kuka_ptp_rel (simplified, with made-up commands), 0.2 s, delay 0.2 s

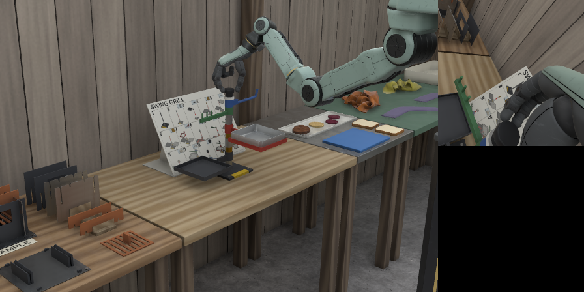R joints 16 54 75 30 -99 -37, 795 -79 341, 3 3 -100, 82 57 4, 37, tips 12 24 148, 32 78 149, 10 81 150, -13 50 71. Torso joints 630. Base. Camera -570 1681 887, 59 -74 -33, -78 -63 0

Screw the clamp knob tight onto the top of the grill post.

PTP_REL {A1 0.94, A2 4.38, A3 -9.79, A4 5.67, A5 -2.39, A6 -12.84}
GRIP(46.6)
SET_thumb({thumb_x 0.8, thumb_y 1.2, thumb_z 0.3})
SET_index({index_x -0.8, index_y -1.7, index_z 1.2})
SET_ring({ring_x 0.0, ring_y -0.1, ring_z 1.3})
SET_base({forward 0.1, left 0.0, turn_left -0.04})
